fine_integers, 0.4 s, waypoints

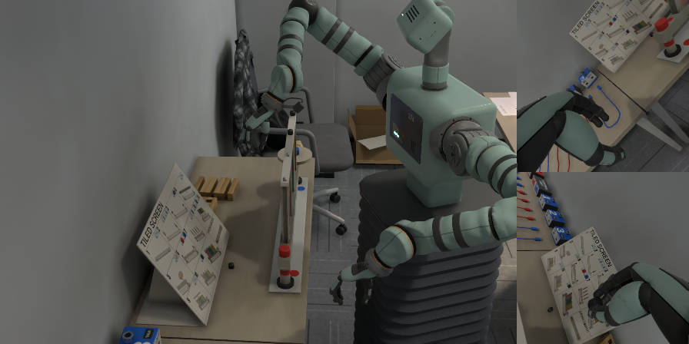R 461 -106 382, 0 1 -100, 99 13 0, 11, tips 12 31 105, 18 56 107, 4 54 108. L 360 353 203, 0 0 -100, -92 38 0, 41, tips 13 -13 105, 18 -66 106, 4 -66 105. Base. Camera 786 1345 1146, -19 -85 -49, -97 24 -4
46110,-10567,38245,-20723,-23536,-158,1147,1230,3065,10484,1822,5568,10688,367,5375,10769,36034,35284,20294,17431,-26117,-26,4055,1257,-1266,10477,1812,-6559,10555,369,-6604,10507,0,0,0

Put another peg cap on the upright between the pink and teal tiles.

46224,-10293,38222,-20726,-23535,-137,0,1236,3727,10273,1825,5264,10598,341,5044,10591,36132,35486,20159,17421,-26107,-2,4034,1257,-1234,10465,1814,-6616,10554,369,-6662,10527,652,7049,-1964
